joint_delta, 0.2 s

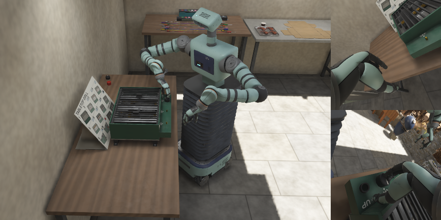R joints 59 56 -51 124 98 -70 13, 393 -64 132, 1 3 -100, 17 98 3, 49, tips 13 9 104, 17 70 105, 3 70 104. L joints 54 81 -36 103 100 -72 36, 547 332 211, 0 0 -100, -94 34 0, 31, tips 13 -9 105, 12 -69 106, 5 -36 62. Torso joints 222. Base. Camera 1423 1153 1176, -52 -61 -59, -77 64 1

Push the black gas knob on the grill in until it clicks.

R516498488500504482519501t500500500i501500501m500501501 L502501500500502498501500t500500500i500500500m500500500 T499 B500500500
